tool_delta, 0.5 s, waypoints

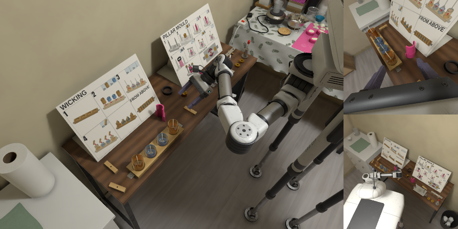R 64 815 716, -69 65 -32, -42 0 91, 83. Base. Camera 961, 0 79 61, 100 0 0

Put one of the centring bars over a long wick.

R427532492531493472500 B500500500
